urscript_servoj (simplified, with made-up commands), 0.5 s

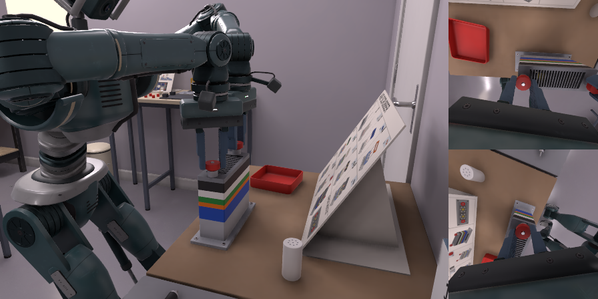R joints 108 51 -100 113 -77 90 127, 414 -207 170, 0 0 -100, -92 -40 0, 28. L joints 117 -1 -112 80 -58 76 53, 436 -65 170, 0 0 -100, -32 -95 0, 28. Torso joints 354. Base. Camera 573 -824 393, -20 93 -30, 98 21 -1
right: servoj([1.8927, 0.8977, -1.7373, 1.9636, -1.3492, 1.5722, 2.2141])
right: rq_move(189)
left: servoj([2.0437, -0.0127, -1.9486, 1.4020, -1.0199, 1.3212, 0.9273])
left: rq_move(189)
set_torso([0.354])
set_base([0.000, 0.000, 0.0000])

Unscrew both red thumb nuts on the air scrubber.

right: servoj([1.8431, 0.9002, -1.6759, 1.9581, -1.3719, 1.6044, 1.1147])
right: rq_move(208)
left: servoj([2.1672, -0.0708, -2.1082, 1.4053, -0.8292, 1.2054, 1.9357])
left: rq_move(208)
set_base([0.000, 0.000, 0.0001])
